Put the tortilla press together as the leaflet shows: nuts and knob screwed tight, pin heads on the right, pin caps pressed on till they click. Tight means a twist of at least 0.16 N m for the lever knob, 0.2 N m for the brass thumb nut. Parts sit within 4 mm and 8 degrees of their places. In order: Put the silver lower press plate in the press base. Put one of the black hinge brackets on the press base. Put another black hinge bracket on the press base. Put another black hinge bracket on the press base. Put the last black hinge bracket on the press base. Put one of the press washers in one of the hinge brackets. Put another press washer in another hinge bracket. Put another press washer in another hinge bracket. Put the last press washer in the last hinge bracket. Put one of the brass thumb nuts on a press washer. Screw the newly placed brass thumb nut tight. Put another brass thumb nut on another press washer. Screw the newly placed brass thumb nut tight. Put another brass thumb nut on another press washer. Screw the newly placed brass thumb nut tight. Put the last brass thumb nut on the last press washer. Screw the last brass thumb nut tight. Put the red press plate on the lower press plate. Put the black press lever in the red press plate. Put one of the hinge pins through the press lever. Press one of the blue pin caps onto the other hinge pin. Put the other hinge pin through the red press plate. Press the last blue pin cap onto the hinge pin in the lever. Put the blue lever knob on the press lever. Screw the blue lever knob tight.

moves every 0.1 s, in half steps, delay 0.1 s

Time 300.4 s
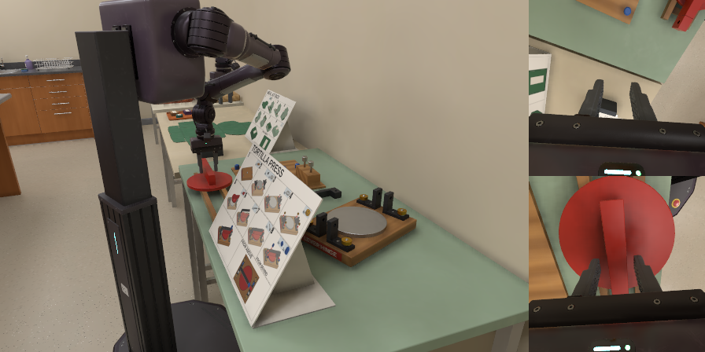C521 R443625592500600499405500469045e504525568 L456571659499600500417499445035e388475662

R500514497
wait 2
R500500497500500500460
R500500497500500500460
R500498497500500500460
hold
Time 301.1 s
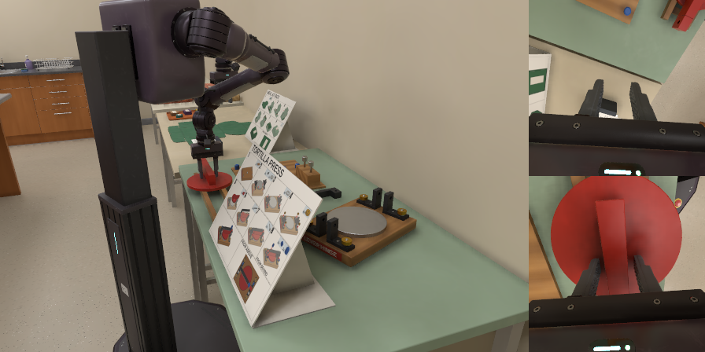C521 R443628592500600500405500469044e504526568 L456571659499600500417499445035e388475662

hold
R501500496500500500471
hold
hold
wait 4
R500484497
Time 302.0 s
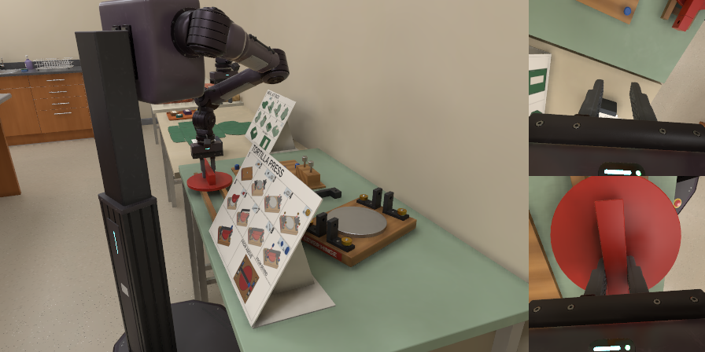C521 R443628592500600500405500469024e504526568 L456571659499600500417499445035e388475662

R503468497
R507454498e516470501
R520444496501502501500e525466493
R546442490501508501500e544464475
R573444488500514500500e563458457
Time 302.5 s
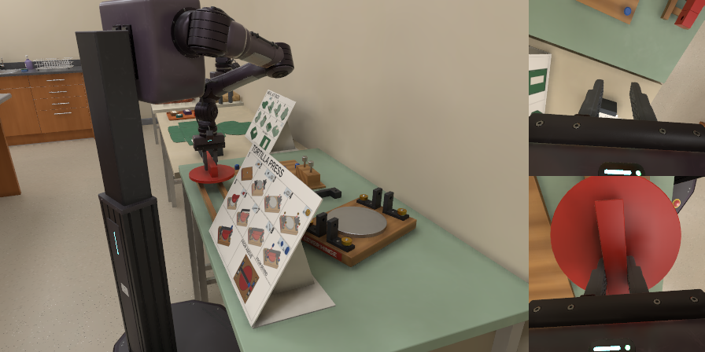C521 R448617591500600500404500472024e511519565 L456571659499600500417499445035e388475662

R593444484500518500500e566454444
R598442483500520500500e567450434
R600440482500520500500e561452426
R597438482500520500500e552450423
R597440482501520499500e544440424
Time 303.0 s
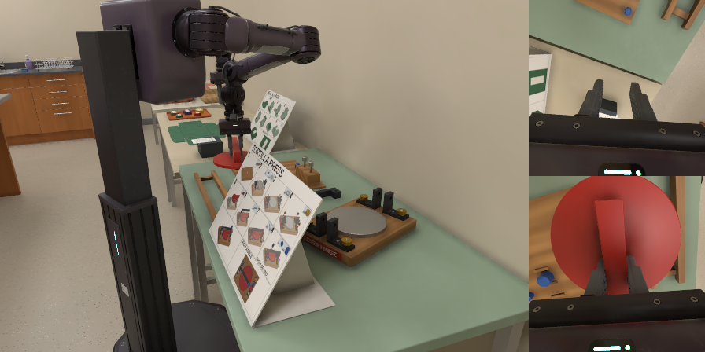C521 R475603588500600499401499490024e529506547 L457571659499600500417499445035e387475662

R595440483501520499500e534432429
R593444484500518500500e526438429
R583448486500516500500
R562460488499510499500
R539470492
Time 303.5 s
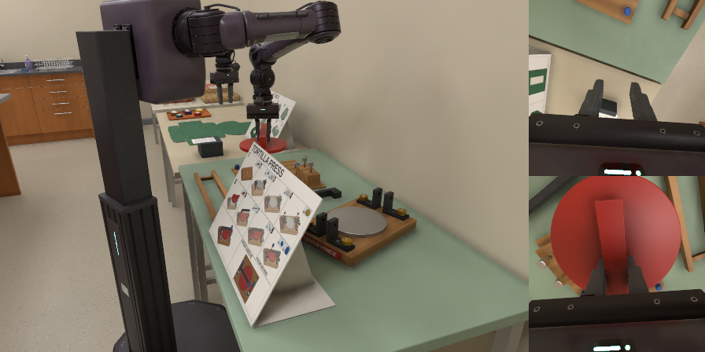C521 R497591585500600500400500504024e536494531 L456571659499600500417499445035e387475662

R517484496
R503490500
hold
hold
hold
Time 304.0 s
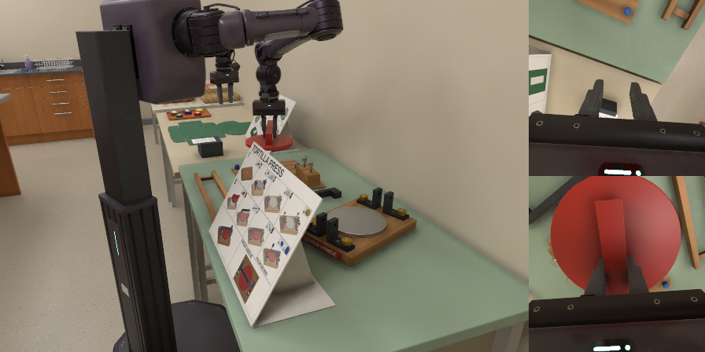C521 R501589585500600499400500505024e537492527 L456571659499600500417499445035e387475662

B500498493
B501493481
B502489468
B503485457
B503481446
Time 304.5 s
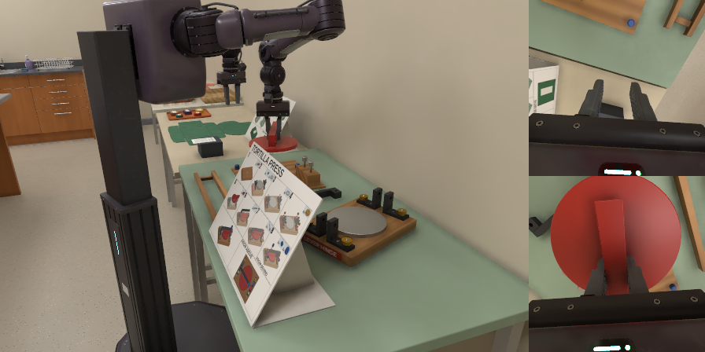C521 R506589577500600499401500512024e538492519 L467572654500600500413500450035e396475662

B503477438
B503475432
B503474428
B502474426
B502474426
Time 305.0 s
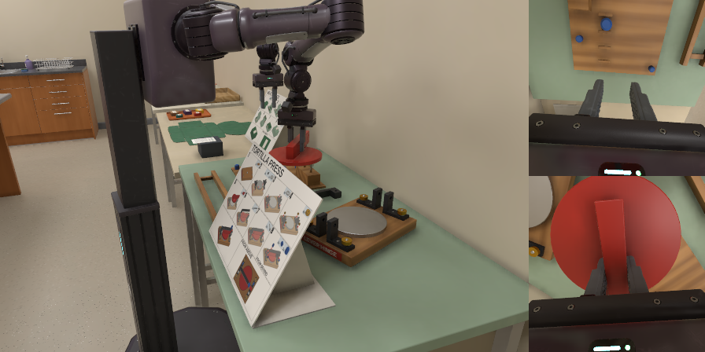C521 R524589538500600499408500539024e538492472 L508572623499600500403499477035e444475650

B503475430
B503477435
B502480443
B502483452
B502488464
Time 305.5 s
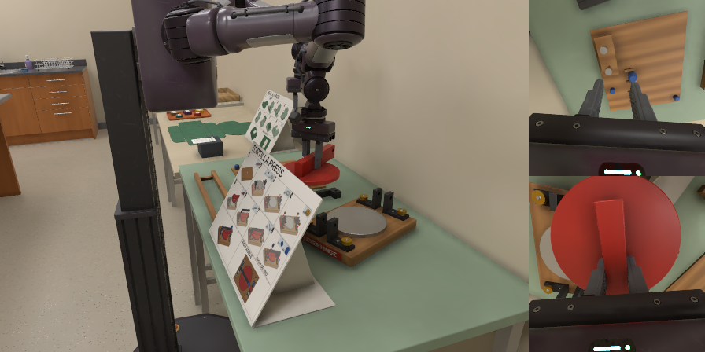C521 R530589503499600499420500559024e527492436 L534571590499600501400499500035e478475632

B502492476
B501496489
hold
hold
hold
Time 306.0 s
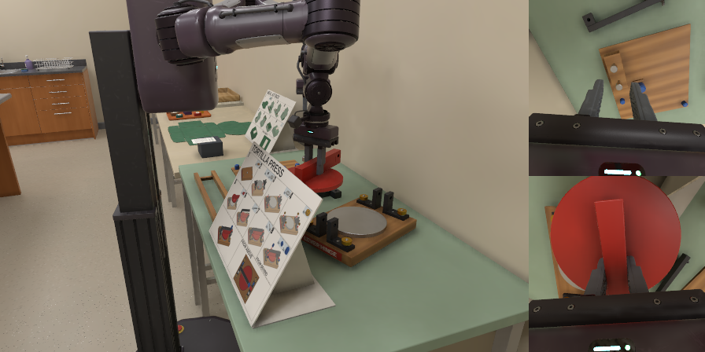C521 R530589497499600499422500563024e525492430 L538572584499600500400499504035e484475627

hold
hold
R509494493
R523496490
R542500486498504498500
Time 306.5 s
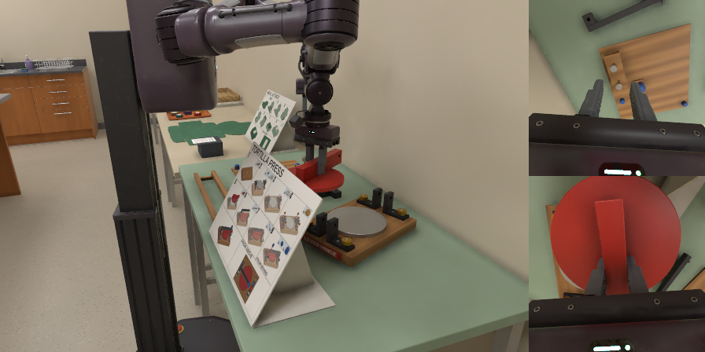C521 R532589497499600499422500563024e525492430 L538571584499600500400499504035e484475627

R558504480494508495500
R571506475493510493500
R577506471493512493500
R581506470493512491500e508498519
R581506470493510491500e510500523
